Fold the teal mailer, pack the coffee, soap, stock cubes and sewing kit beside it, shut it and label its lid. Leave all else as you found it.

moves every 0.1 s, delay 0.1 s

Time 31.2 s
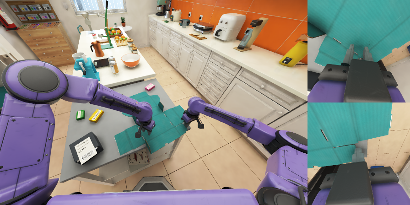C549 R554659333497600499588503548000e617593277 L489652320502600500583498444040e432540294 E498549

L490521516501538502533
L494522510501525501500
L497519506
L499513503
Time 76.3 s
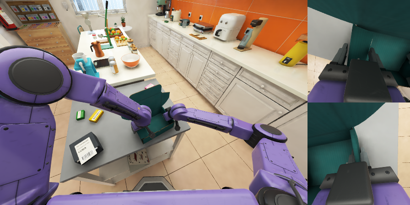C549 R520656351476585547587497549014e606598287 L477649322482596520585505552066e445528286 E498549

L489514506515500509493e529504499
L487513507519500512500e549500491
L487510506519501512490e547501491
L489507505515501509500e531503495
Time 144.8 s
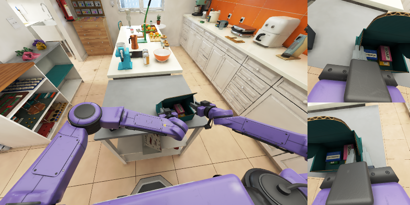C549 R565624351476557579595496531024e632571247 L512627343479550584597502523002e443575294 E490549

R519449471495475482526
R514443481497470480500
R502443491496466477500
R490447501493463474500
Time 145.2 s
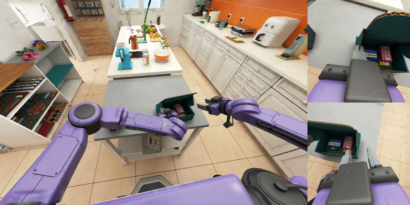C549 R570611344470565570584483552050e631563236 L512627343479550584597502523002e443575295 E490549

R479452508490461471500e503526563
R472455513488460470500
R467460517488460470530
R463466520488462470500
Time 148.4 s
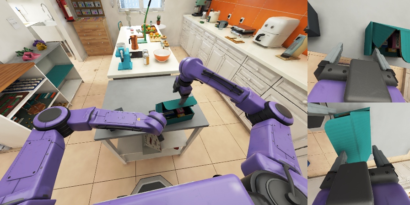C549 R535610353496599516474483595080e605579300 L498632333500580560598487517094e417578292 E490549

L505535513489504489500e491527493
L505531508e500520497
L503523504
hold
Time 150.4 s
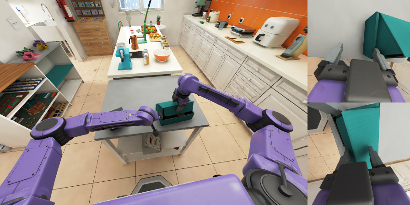C549 R536627351495598520475480595059e608587296 L499642337516586549595474514094e409588288 E490549

hold
R500509503505501502500
R500514501510501503500
R501519500514501504500
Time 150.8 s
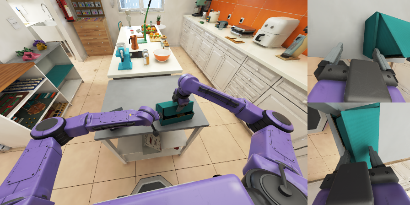C549 R536627351495598521476478594059e608587296 L499642337517586549595474514094e410588288 E490549

R501519499516501504500
R501518499515501504500
R501515500513500503500
R501511500
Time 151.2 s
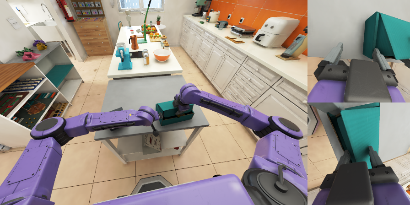C549 R536632350491593536478463590059e613589290 L499642337516586549595474514094e409588288 E490549

R501507500503500501500
R502506496494500499500
R503507490486501497505e492503508
R505509483480500495500
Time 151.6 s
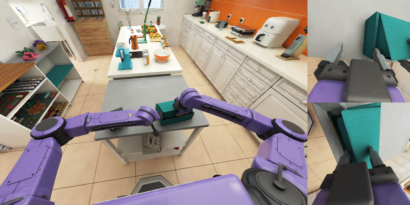C549 R536634348490592539478460589061e615590288 L499642337517586549595474514094e410588288 E490549

R506510479477500494513
R506511477476500494500
R506512480477500495515
R504514485480500496500
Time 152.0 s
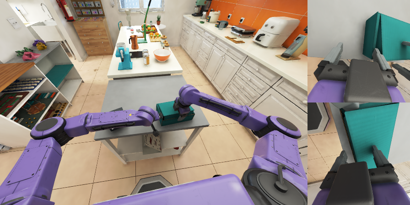C549 R538637342496598517476483596092e613590291 L499642337517586549595473514094e409588288 E490549

R503516491484500496500
R502516495
R501514498
R501510499
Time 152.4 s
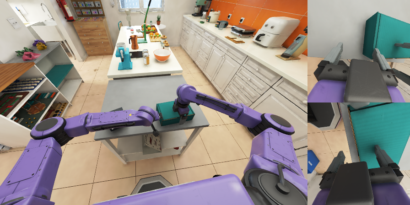C549 R538641339500600502476498597094e610590293 L499642337517586549595473514094e410588288 E490549

R501508500
R501508500498500500500
hold
hold
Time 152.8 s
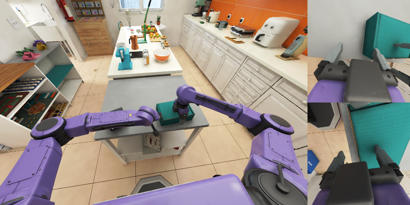C549 R538641339499600503476497597094e610590294 L499642337517586549595474514094e410588288 E490549

hold
R501496500 L499497500
R503485502497502500500e498495503 L495488499499501506500
R516478512496511501500e504491499 L477487493501507518500e496481501
R530474524496522503500e509488494 L458489486505513531500e493475500
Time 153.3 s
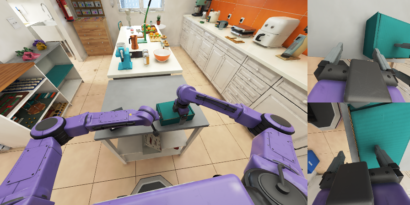C549 R539641338500600502476498597094e610590293 L499642336515586548596475514094e410587288 E490549

R543476532496531504500e512487491 L447496480507519541500e493473499
R549479537496536505460e511487491 L447499480508522547460e500473502
R552481541496537505460e509487493 L448500482508523549460e505474504
R552482542496538506460e506488496 L449500482508523550460e506476504
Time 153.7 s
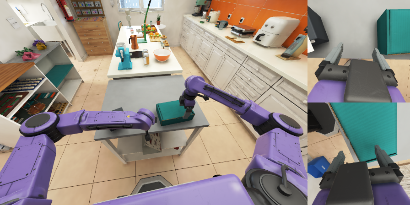C549 R549633347496600498502502600092e613586291 L486639332494585553600509498076e408580288 E490549

R552482542496538506460e503491498 L447499480509522550474e506476502
R548482538497536505460e501494500 L446498478509522549500e506478502
R536486528498526503477e499496502 L445498478509523549500e505480501
R521492516499515502500e499497501 L446497478509523549500e505484500
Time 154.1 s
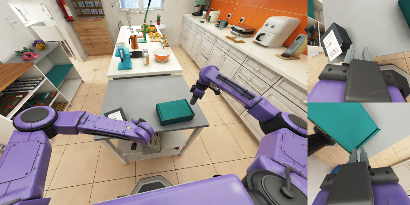C549 R564627359488599496541508591012e614583290 L470639326467569565579558478028e409573288 E490549

R508497507 L447497478509523549500e507486501
R502499502500502500500 L452497479509522547500e520477505
L465497484507516535500e522478506
L479498491504509521500e519482505
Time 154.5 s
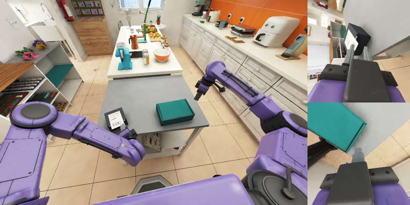C549 R570625363486599497553510584000e614582290 L452639318457538581528592471028e413565289 E490549

Le509493502
R500501500 L497500499
hold
hold
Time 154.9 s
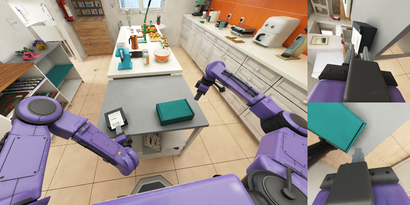C549 R570625363486599497553510584000e614582290 L448638317457531585515595473028e415563290 E490549

hold
hold
L493503512
L487505522
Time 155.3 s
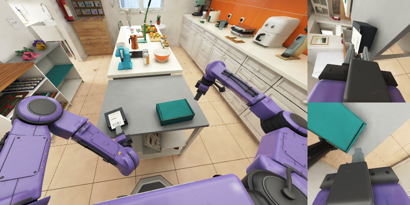C549 R570625363486599497553510584000e614582290 L449638317456531584514595473028e415563290 E490549

L485505525
L488503521500501500500
L493501512
hold
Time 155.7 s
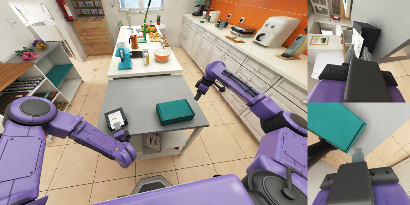C549 R570625363486599497553510584000e614582290 L444639324457531585514595473028e411562288 E490549

hold
L500500500500500500472
hold
hold
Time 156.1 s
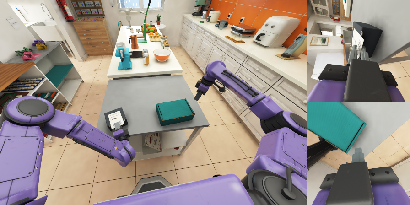C549 R570625363486599497553510584000e614582290 L444639325457531585514595473001e410562288 E490549

hold
hold
L502502497
L504500493
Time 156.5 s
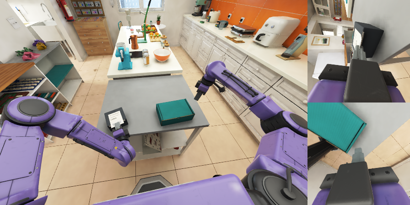C549 R570625364486599497553510584000e614582291 L444639325456529585513596474000e411562288 E490549

L507491486
L511479478e500490498
L515460472e505471495
L513449474e509455490
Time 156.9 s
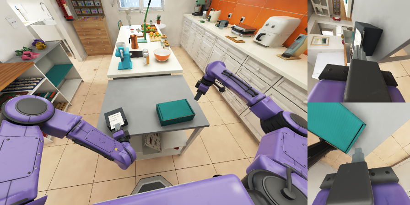C549 R570625363486599497553510584000e614582290 L446636321457531585514595473000e411561287 E490549

L508458483
hold
L501489497
hold
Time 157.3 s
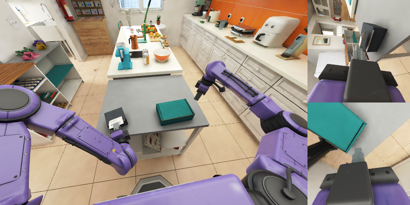C549 R570625363486599497553510584000e614582290 L449623316457531585514595472000e413549285 E490549

hold
hold
L521497512494513500500
L542493524488527500500
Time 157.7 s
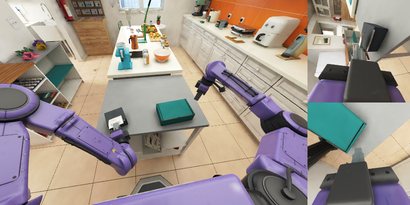C549 R570625363486599497553510584000e614582290 L449623316457531585514595472000e413548285 E490549

L561489533482539500500
L570486536481546500500
L575485536480550500500
L577486534481551499500
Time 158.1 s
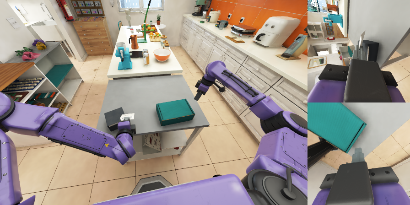C549 R570625363486599497553510584000e614582290 L465621325488547587501588453000e404548280 E490549

L577488533485551498500
L576491533490550495500e494501498
L575495533499550491500e498522510
L573500534506549487500e498543519
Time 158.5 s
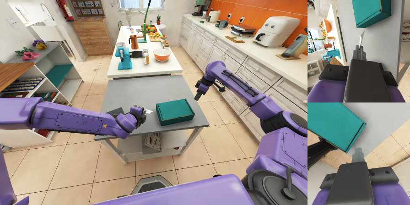C549 R570625363486599497553510584000e614582290 L488618335531561573476580445000e400544276 E490549

L572505533511548484500e499564524
L569509532514547483500e508576527
L567512531515546482500
L563513530515544482500e543559529
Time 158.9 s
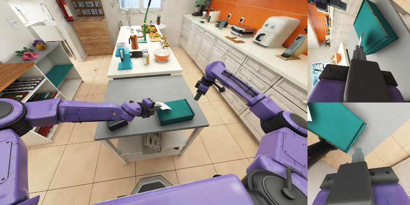C549 R570625363486599497553510584000e614582290 L511620346572547552466588468000e401558282 E490549

L552519524512537484500e552544526
R497501499 L539524516509528488500e551533520
R481505495 L523525509506516492500e537523512
R462508491 L510524504e524517507
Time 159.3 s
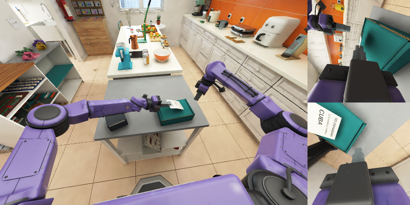C549 R569626363486599497553510584000e613582290 L526626353592529524472596491000e414574290 E490549

R445512487 L500524501e513510503
R440515486 L495523499501501499500e508509502
R447525488 L493523498e505506501
R460533491 L494520498500500500510e502507500
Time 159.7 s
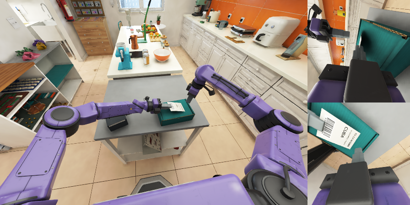C549 R554629360487599497553510584000e611584293 L527633354594526521475597494000e421578293 E490549

R476536494 L496513499e502501500
R488532497 L496506499e500498500
R496522498 L488500498e494492499
L477498495e487486498
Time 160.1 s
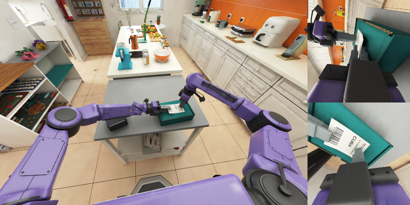C549 R546640358487599497553510584000e607588295 L526637353594526521475597494010e422579292 E490549

Re500504499 L462498492e477481494
L452499490
L446502489
L448507489e469488488
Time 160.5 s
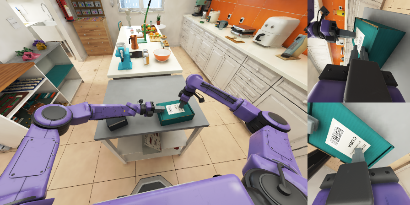C549 R546640359487599498553509584000e607589296 L513636351594526522474597494010e413573290 E490549

L463517492e483497493
R500506500 L480527496
L500525501
L511519503
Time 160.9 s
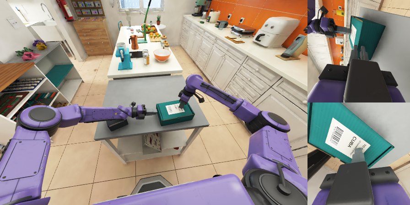C549 R547640359487599498553509584000e608589296 L504641349594526522475597494010e409573289 E490549

L512510503
hold
L506506500
L506507500498501500500
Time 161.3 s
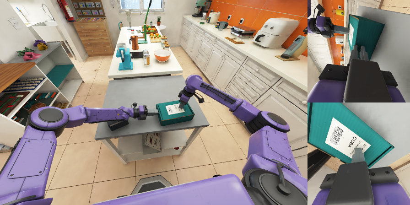C549 R547641359487599498553508584000e608590297 L506643351594526522475597496010e413576292 E490549

R502506503
hold
R502504505499500500500 L502503505499500500500 B500500500
hold
hold
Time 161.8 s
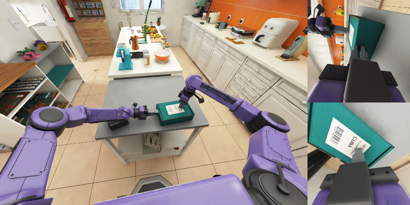C548 R547640359487599498553508585000e608590297 L506643351594525522475597496010e413576292 E490549

hold
hold
L501501504
L501498504
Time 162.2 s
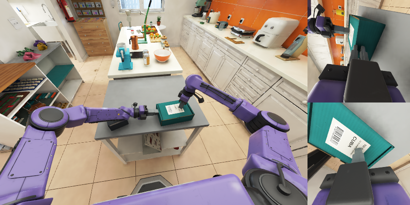C549 R546640359487599498553509584000e607589297 L506643351594526522475597496010e412576291 E490549

L501494504
L501502503
hold
R502504501 L500506500499500502500
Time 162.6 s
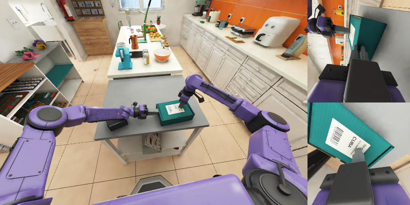C549 R546640359487599497553509584000e607589296 L506642350594526522475597495010e412574290 E490549

R503507502 L500504500497501507500
R505509504499500501500 L501504500496501512500
L502506501496501513500
R503510503 L503507502
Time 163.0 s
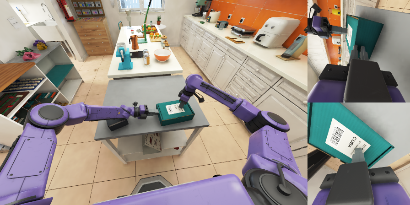C549 R547640359486599497553509584000e608589297 L507644351592533520468595493010e414572291 E490549

R497510502 L502507503498500506500
R489510500 L502506503
R478509498
R466509495
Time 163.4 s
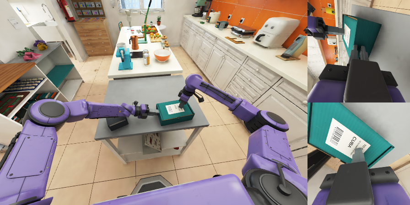C549 R546640360487599498553509584000e606589297 L506644351590539520462592492011e416568292 E490549

R453509492499500502500e483507512
R448510491e480510513
R449510490e479510513 L503505502499501500500
R454510491e480509512
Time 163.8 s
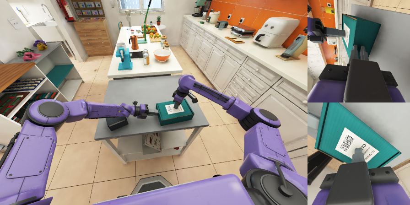C549 R536640358489599498554508584000e603589300 L506645351590539520462592492010e416568292 E490549

R465510493
hold
hold
hold
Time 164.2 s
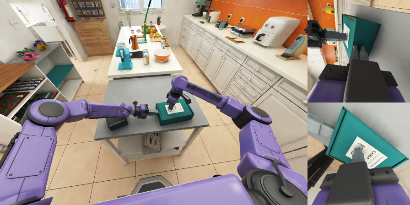C549 R528640356490599498554507584000e597590304 L506645351590539520462592492010e416568292 E490549

hold
hold
R485509497
R481509496498499503500
R480509496
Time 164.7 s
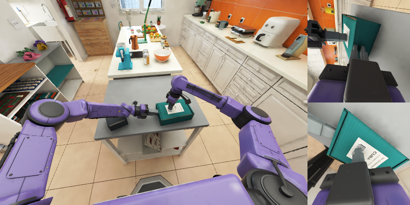C549 R526640356489599498554507584000e596590304 L505645351590539520462592492010e416568292 E490549

R484508497
R490502499
R496494500499499504540 L501501501
R504484503499499503540 L490493499
